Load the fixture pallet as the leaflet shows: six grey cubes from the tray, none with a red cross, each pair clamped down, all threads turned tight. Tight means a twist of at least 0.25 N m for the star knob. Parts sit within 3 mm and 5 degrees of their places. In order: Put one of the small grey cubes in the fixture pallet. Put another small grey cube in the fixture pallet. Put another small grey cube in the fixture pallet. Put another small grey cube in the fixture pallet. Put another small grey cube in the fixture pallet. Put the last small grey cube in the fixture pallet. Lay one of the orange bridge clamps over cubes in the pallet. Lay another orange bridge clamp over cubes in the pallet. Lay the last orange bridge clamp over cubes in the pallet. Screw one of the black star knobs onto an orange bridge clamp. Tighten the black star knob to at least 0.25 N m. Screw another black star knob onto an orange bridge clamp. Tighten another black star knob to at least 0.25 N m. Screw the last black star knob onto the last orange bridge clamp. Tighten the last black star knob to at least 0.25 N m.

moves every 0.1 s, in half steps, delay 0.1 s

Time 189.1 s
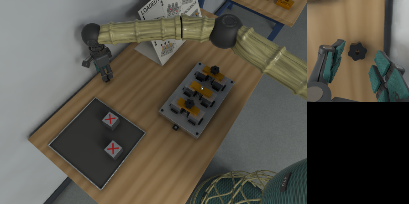C562 R448703400499600500448500586056e567632393

hold
R500512500
R499526498499498498500
R501536497
R501538497
R502532499e502522499
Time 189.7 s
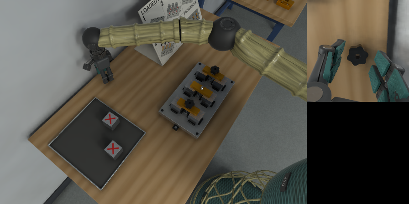C562 R448710400500600500448501585056e566635392

R500522500
hold
R500504500
hold
R500500500502500499469
hold
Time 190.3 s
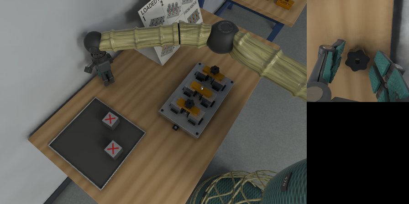C562 R448713400500600500448500585056e566638391

hold
hold
R502498499
hold
hold
